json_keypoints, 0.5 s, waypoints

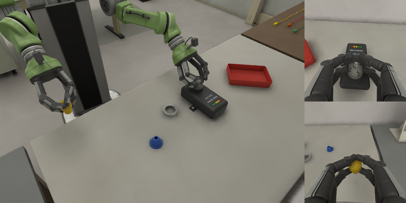R 555 -129 942, 79 16 -59, 19 -98 0, 0, tips 20 -2 144, 18 7 146, -18 14 146, -18 -15 146. L 600 331 872, 79 16 -59, 20 -98 0, 11, tips 19 16 145, 18 -11 144, -18 -23 146, -18 25 147. Base. Camera 1012 -98 1354, -61 33 -72, 49 87 -1
{"right": {"points": [460.6, -147.6, 1012.9, 553.5, -119.1, 941.8, 557.3, -138.8, 941.7], "thumb": [19.9, -2.4, 143.9], "index": [18.4, 7.4, 146.0], "middle": [-18.4, 14.5, 145.6], "ring": [-18.4, -14.5, 145.9]}, "left": {"points": [505.2, 311.9, 942.6, 603.3, 316.1, 872.1, 597.3, 346.1, 872.1], "thumb": [18.5, 15.6, 144.6], "index": [18.4, -11.0, 143.7], "middle": [-18.4, -22.7, 146.2], "ring": [-18.4, 24.6, 146.7]}, "base": [0.0, 0.0, 0.000]}

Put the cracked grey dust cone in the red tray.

{"right": {"points": [460.7, -147.2, 1013.0, 553.6, -118.8, 941.9, 557.4, -138.4, 941.8], "thumb": [18.7, 16.1, 132.6], "index": [18.4, -26.7, 123.8], "middle": [-18.4, -18.9, 127.2], "ring": [-18.4, 20.7, 125.7]}, "left": {"points": [505.9, 320.6, 997.9, 605.5, 317.5, 927.3, 596.5, 362.4, 927.3], "thumb": [18.5, 21.1, 146.7], "index": [18.4, -20.9, 146.8], "middle": [-18.4, -19.7, 147.1], "ring": [-18.4, 17.1, 146.3]}, "base": [0.0, -0.1, 0.000]}
